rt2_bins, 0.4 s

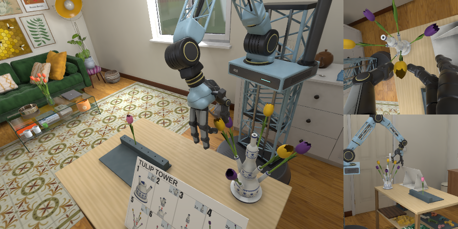R 616 294 361, -30 28 -91, 95 10 -28, 33, tips 0 -30 175, 30 97 176, 0 26 178, -30 94 177. Base. Camera 998 709 776, -37 -76 -54, -86 50 -11

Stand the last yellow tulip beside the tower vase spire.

0 131 126 136 128 128 128 158 128 118 128 128 145 117 128 140 128 128 142 121 128 128 128
